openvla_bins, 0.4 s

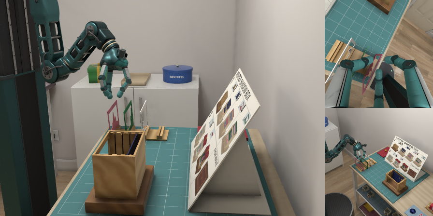R -173 -50 1296, -3 98 -18, -100 -1 10, 32, tips 0 -25 152, 21 12 152, -21 12 152. Camera 503, -1 -96 -29

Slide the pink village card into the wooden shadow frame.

122 141 161 130 128 127 56 128 128 128 128 128 128 128 128 128
